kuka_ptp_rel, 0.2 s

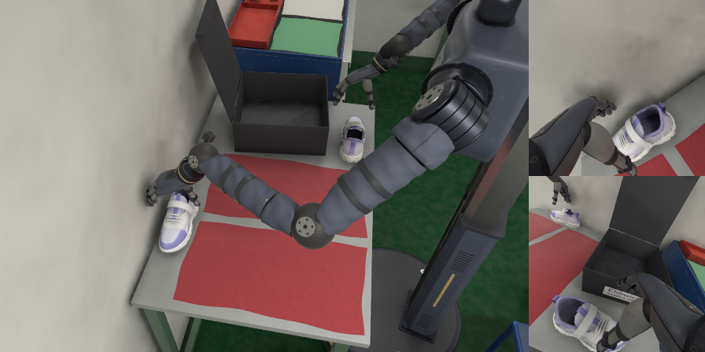R joints 6 83 -53 131 20 -26 70, 338 -246 145, -7 29 -95, 97 23 0, 96, tips 15 -12 123, 21 106 124, 4 106 125, -13 107 122, -28 104 102. L joints 35 34 -32 74 24 -61 35, 652 340 128, 0 0 -100, -97 -25 0, 96, tips 15 12 123, 21 -106 124, 4 -104 126, -13 -107 122, -28 -104 102. Torso joints 841. Base. Camera 105 925 1055, 29 -61 -74, -90 -43 0

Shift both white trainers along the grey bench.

R: PTP_REL {A1 -2.13, A2 0.52, A3 -0.30, A4 -0.98, A5 -3.57, A6 2.53, A7 2.21}
L: PTP_REL {A1 0.13, A2 -0.12, A3 -0.06, A4 -0.24, A5 -0.03, A6 0.03, A7 -0.06}
